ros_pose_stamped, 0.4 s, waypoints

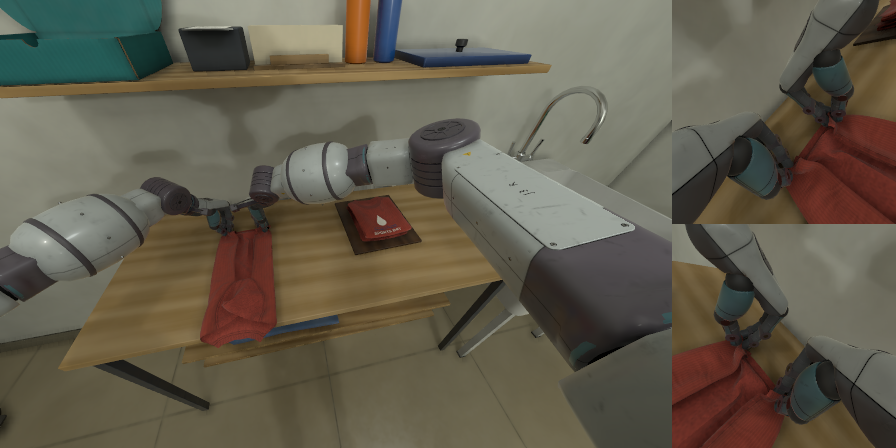R 874 75 24, -4 -1 -100, 95 32 -4, 0, tips 21 44 154, 32 61 155, 6 62 153. L 883 207 25, -3 3 -100, -90 44 3, 0, tips 23 -51 151, 32 -69 155, 6 -66 153. Base. Camera 218 -23 593, 71 -20 -68, -27 -96 0
right_pose: {position: {x: 0.8737, y: 0.0748, z: 0.0242}, orientation: {x: -0.584, y: -0.811, z: 0.015, w: 0.013}}
right_gripper: {position: 0.0000}
right_thumb: {thumb_x: 0.0210, thumb_y: 0.0442, thumb_z: 0.1537}
right_index: {index_x: 0.0325, index_y: 0.0614, index_z: 0.1547}
right_middle: {middle_x: 0.0065, middle_y: 0.0617, middle_z: 0.1530}
left_pose: {position: {x: 0.8830, y: 0.2073, z: 0.0255}, orientation: {x: 0.528, y: -0.849, z: -0.018, w: 0.003}}
left_gripper: {position: 0.0000}
left_thumb: {thumb_x: 0.0234, thumb_y: -0.0513, thumb_z: 0.1511}
left_index: {index_x: 0.0317, index_y: -0.0691, index_z: 0.1547}
left_middle: {middle_x: 0.0065, middle_y: -0.0660, middle_z: 0.1529}
base: {forward: 0.0000, left: 0.0000, turn_left: 0.000}

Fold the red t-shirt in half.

right_pose: {position: {x: 0.8633, y: 0.0743, z: 0.0421}, orientation: {x: -0.585, y: -0.811, z: -0.008, w: -0.026}}
right_thumb: {thumb_x: 0.0252, thumb_y: 0.0758, thumb_z: 0.1411}
right_index: {index_x: 0.0279, index_y: 0.0415, index_z: 0.1454}
right_middle: {middle_x: 0.0067, middle_y: 0.0558, middle_z: 0.1501}
left_pose: {position: {x: 0.8728, y: 0.2087, z: 0.0428}, orientation: {x: 0.528, y: -0.848, z: 0.009, w: -0.034}}
left_thumb: {thumb_x: 0.0249, thumb_y: -0.0726, thumb_z: 0.1420}
left_index: {index_x: 0.0294, index_y: -0.0503, index_z: 0.1467}
left_middle: {middle_x: 0.0068, middle_y: -0.0600, middle_z: 0.1498}
base: {forward: 0.0000, left: -0.0002, turn_left: 0.000}
